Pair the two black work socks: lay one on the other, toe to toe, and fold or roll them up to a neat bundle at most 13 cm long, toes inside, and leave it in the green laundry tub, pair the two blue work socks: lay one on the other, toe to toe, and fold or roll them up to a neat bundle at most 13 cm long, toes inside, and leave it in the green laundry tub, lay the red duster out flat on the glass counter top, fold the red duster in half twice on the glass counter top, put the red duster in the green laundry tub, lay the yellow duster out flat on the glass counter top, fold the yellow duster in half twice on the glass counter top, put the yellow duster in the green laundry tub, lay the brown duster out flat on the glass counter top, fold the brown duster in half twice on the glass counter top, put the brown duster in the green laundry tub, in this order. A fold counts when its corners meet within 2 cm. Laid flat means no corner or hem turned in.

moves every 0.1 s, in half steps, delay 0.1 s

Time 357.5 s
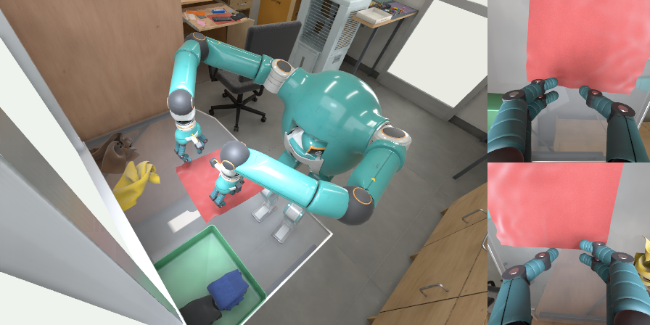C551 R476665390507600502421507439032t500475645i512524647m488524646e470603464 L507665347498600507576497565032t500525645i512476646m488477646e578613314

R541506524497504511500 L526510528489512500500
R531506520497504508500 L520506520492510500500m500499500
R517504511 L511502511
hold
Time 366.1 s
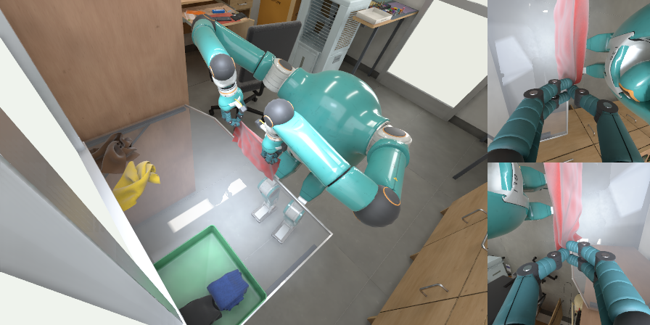C551 R512643416528595515426531440000t500492645i512504647m488503646e475594478 L545643376520595526575469558000t500506646i512497647m488496646e586605310

R537500528507498487500 L541500530510498490500
R534510528507500487500 L538508530508500491500
R530518524504500487500 L534518525510498493500e508514491
R526524520503498489500 L527524521510498493500e508514491
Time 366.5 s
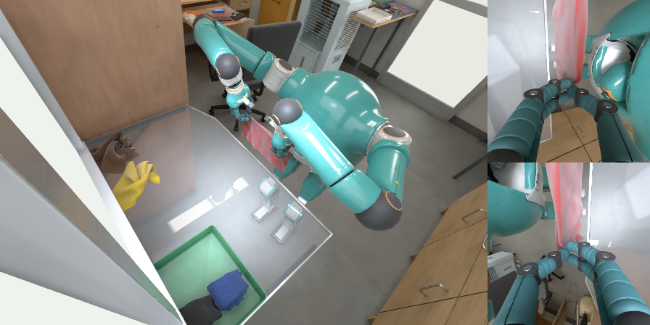C551 R521643422537591520430541441000t500493645i512504647m488503646e476595481 L553644383526591532572460557000t500506646i512497647m488496646e587607308

R514516511 L516518510e504510496
R504506504503500497500 L504506504e499510499
Le497506500
Re501496501 L500500500501500499500
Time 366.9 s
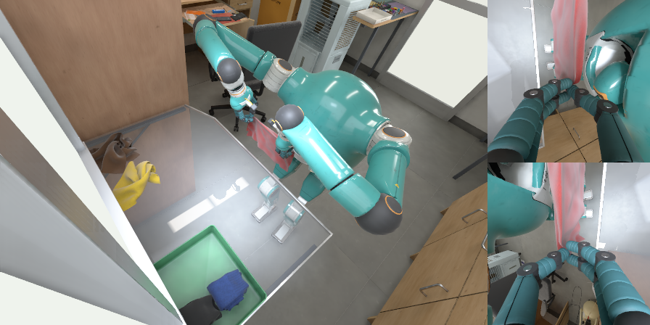C551 R523646424540589521432544441000t500493645i512504647m488503646e476596482 L556646385527589536570456556000t500506646i512497647m488496646e588609308

hold
hold
hold
hold
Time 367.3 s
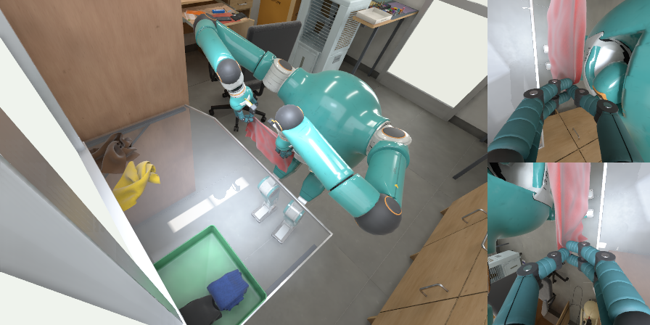C551 R523646424540589521433545441000t500493645i512504647m488503646e476595482 L556646385528589536570455556000t500506646i512497647m488496646e588609308

hold
L500500500
hold
hold
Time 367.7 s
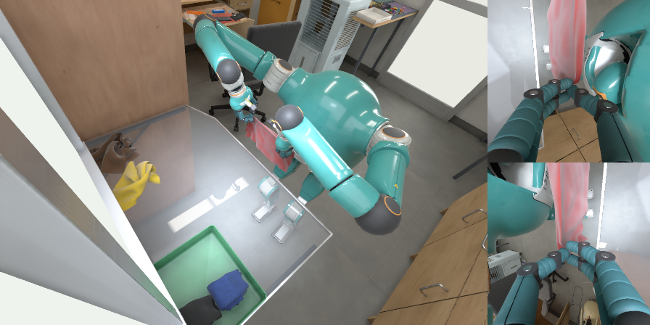C551 R523646424540589522433545441000t500493645i512504647m488503646e476595482 L556646385528589536570455556000t500506646i512497647m488496646e588609308

hold
hold
hold
hold
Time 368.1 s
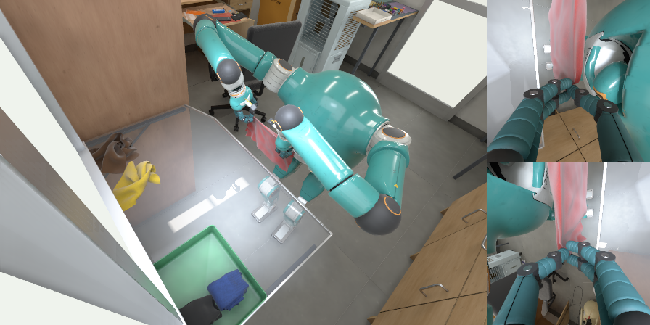C551 R523646424540589522433545441000t500493645i512504647m488503646e476595482 L556646385528589536570455556000t500506646i512497647m488496646e587609308

hold
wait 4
R503520503 L504520504
R506538506 L509538506
R503546503 L501546501
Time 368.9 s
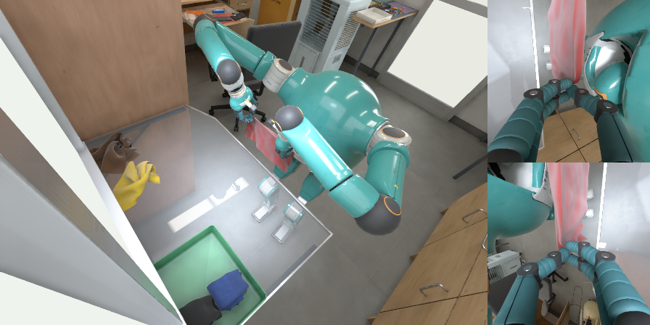C551 R524649424540589522433545441000t500493645i512504647m488503646e476597482 L557649385528589536570455556000t500506646i512497647m488496646e587611307

R494544494 L494542494
R483536486499500501500 L483536486
R473526476 L472526477499500501500
R466520472 L465520470
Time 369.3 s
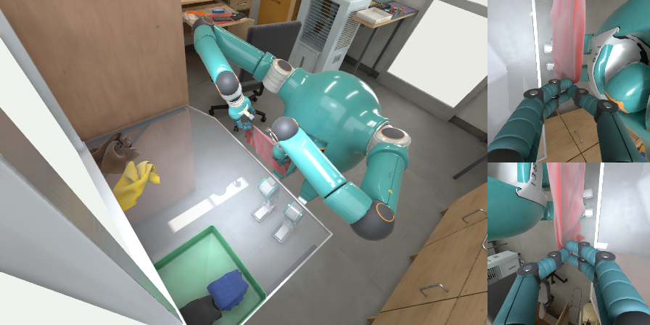C551 R522657423540589521432544441000t500493645i512504647m488503646e475599481 L555657384528589536570455556000t500506646i512497647m488496646e587616307

R460516469 L462516468e500502500
R459514465499500501500 L459514468499500501500
R460514466 L459512468
R460514466 L459514468
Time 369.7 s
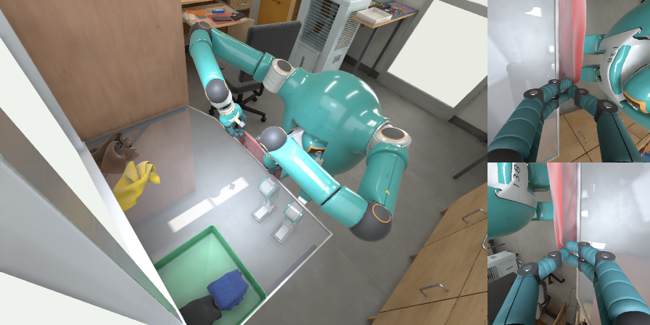C551 R514660416540589521432544441000t500493645i512504647m488503646e473601476 L547660377528589535570456556000t500506646i512497647m488496646e587617307

R459514468499500501500 L457514466
R459516468 L457516466499500501500
R460518466500500503500 L460518466
R460520466 L462520468499500501500
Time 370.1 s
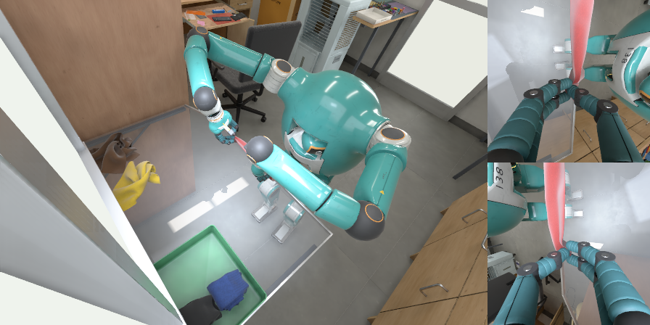C551 R505663409539590520432543441000t500493645i512504647m488503646e471603470 L538664370527590535570457556000t500506646i512497647m488496646e585619308

R460520466499500501500 L460520466
R462520468e497504472 L459520468499500501500
R462520468497500503500 L460520469
R462518468 L460520469497500503500
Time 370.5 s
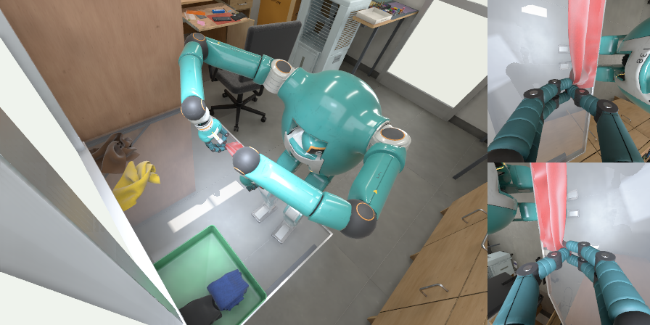C551 R497668402539590520432543441000t500493645i512504647m488503646e470605464 L530668363527590534571457556000t500506646i512497647m488496646e582622311

R463516469 L462516470
R465514470 L466514472
R467512473500500503500 L469512475
R470510476 L470510476
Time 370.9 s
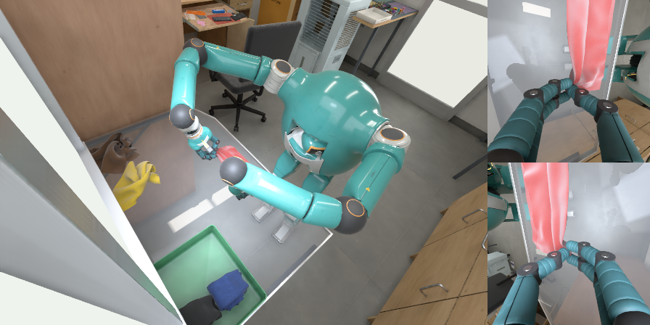C551 R488672395538591520431542440000t500493645i512504647m488503646e469608456 L521672355526590534571458557000t500506646i512497647m488496646e577624314

R473508476 L470508476499500501500
R473508476499500501500 L470506476
R472508477 L472506477499500501500
R472508477 L472508477
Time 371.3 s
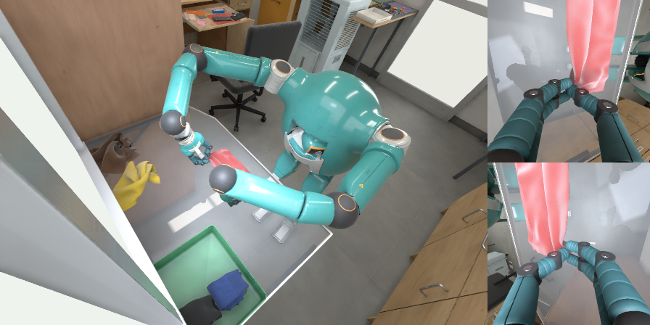C551 R482673390537591519431541440000t500493645i512504647m488503646e469610452 L515674351526591533571459557000t500506646i512497647m488496646e574624317

R470506476499500501500 L470508476
R472508475 L470508476499500501500
R474508477500500503500 L473506479
R484506487 L484504487
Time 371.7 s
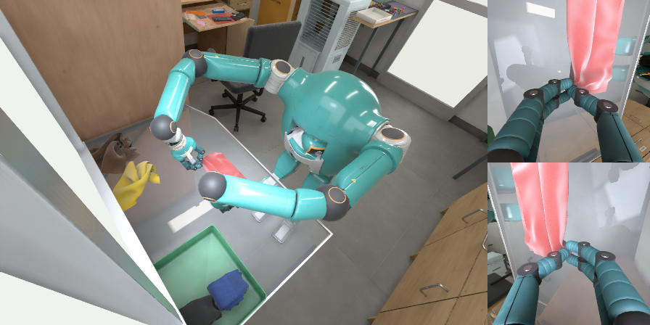C551 R475675384536591519431540440000t500493645i512504647m488503646e470612444 L509675345526591533571459557000t500506646i512497647m488496646e568624324

hold
L500500500
hold
hold
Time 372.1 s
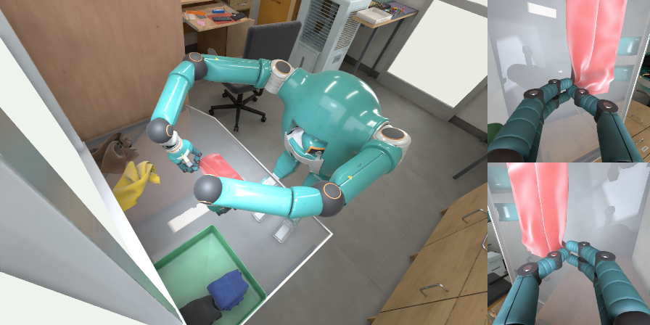C551 R474675383535592519430540440000t500493645i512504647m488503646e470613444 L507676344525591532572460557000t500506646i512497647m488496646e567624324

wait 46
R499498499t500520488i500482490m500486492 L499498499t500478487i500518490m500515492
R499496499t500508494i500494495m500497496 L497496497t500492494i500504496m500503497
R499494499t500492499i500511499m500512500 Lt500512499i500485499m500485500
R499494499t500484501i500518500m500519501 L499496499t500522500i500481499m500482500
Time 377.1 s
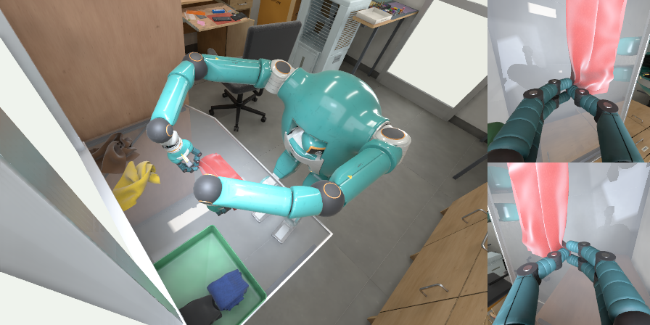C551 R474675383535592519430540440000t500493644i512504647m488504645e470612444 L507675344525591532572460557000t500506646i512497647m488495646e567624324

R497494497t500482502i500520501m500520502e503488497 L497494497t500524501i500478500m500477501
R494492497t500489502i500512501m500511501e503488494 L496492499t500514501i500484501m500486501
R493490496i500504500e501496493 L496492499t500505500i500492500
R496492496 L496492496i500497500m500498500
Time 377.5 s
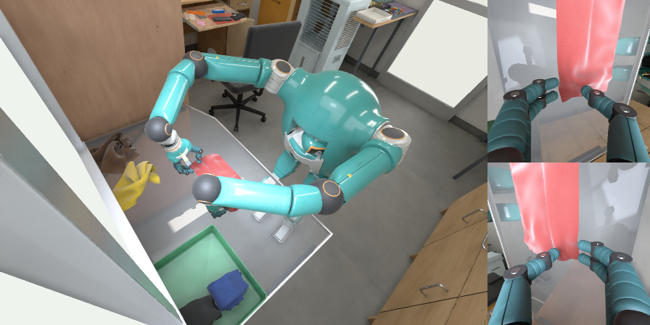C551 R473674383535592519430539440030t500476645i512523647m488523647e470611443 L506674343525591532572460557037t500529646i512475646m488474647e567623325

R496492496t500501500 L496492496
R494490497 L497490497499498501500
R493484501494500500500 L501482499496492504500
R493476504489500503500 L504476499490486507500
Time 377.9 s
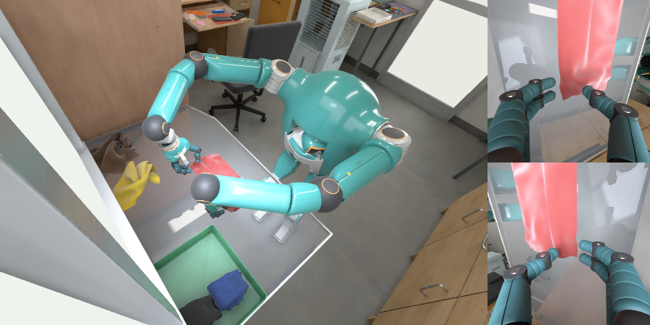C551 R472672382536592519430540440030t500476646i512523646m488523647e471611442 L506672343525591532571460558040t500530646i512472646m488472647e566622326

R493470507487502504500 L507472501489482509500
R492470509487502504500 L508472503490482510500e531474466
R492472509487502504500 L508474503490482510500
R492472509487502504500 L508474503490482510500
